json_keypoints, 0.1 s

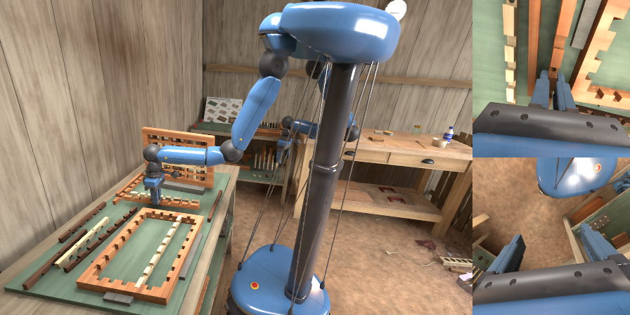R 185 -200 942, 0 0 -100, 0 100 0, 94. L 417 522 883, 0 0 -100, -52 85 0, 13. Base. Camera -377 1008 1472, 56 -74 -38, -78 -62 6
{"right": {"points": [185.1, -199.6, 1062.1, 185.4, -256.6, 942.1, 185.1, -142.6, 942.1]}, "left": {"points": [416.5, 522.0, 1003.2, 408.3, 536.6, 883.3, 425.7, 508.2, 883.2]}, "base": [0.0, 0.0, 0.000]}

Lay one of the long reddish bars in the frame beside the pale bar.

{"right": {"points": [184.8, -199.7, 1062.1, 185.2, -256.7, 942.1, 184.8, -142.7, 942.1]}, "left": {"points": [406.8, 528.2, 1027.0, 400.2, 536.0, 907.0, 412.7, 520.1, 907.0]}, "base": [0.0, -0.1, 0.000]}
